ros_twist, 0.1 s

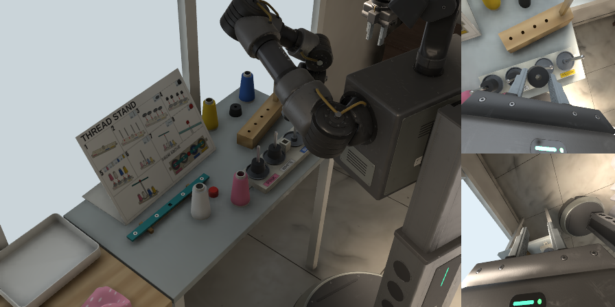R 549 -340 254, 0 0 -100, -99 -17 0, 38. L 446 71 180, 42 -8 -90, -18 -98 0, 42. Camera -676 965 1309, 63 -38 -68, -51 -86 0

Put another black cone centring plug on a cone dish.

right_twist: {linear: {x: 0.000, y: 0.000, z: 0.000}, angular: {x: 0.00, y: 0.00, z: 0.00}}
right_gripper: {position: 0.038}
left_twist: {linear: {x: 0.065, y: -0.107, z: -0.011}, angular: {x: 0.00, y: 0.00, z: 0.00}}
left_gripper: {position: 0.034}
